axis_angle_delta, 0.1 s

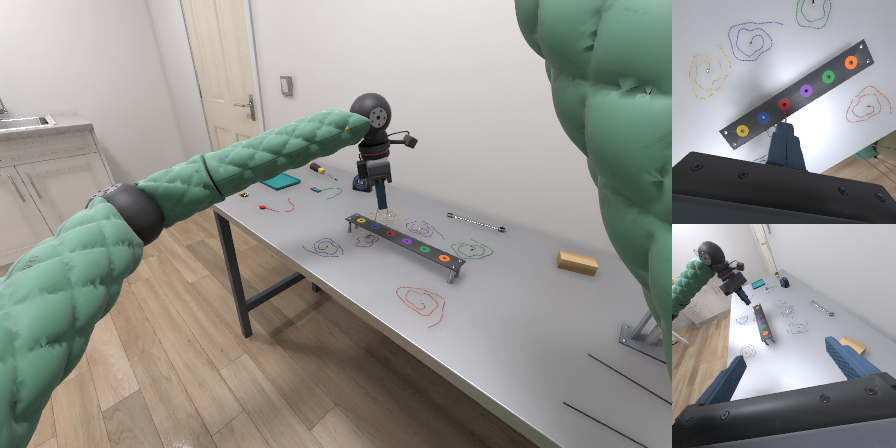R 513 -492 238, 75 51 -42, 53 -84 -9, 110. L 794 -110 130, 0 -20 -98, -100 0 0, 0. Camera 153 -1 437, 87 1 -49, 1 -100 0

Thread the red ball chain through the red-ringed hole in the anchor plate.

right position: 0.0 0.0 0.0
left position: 0.0 0.0 0.0
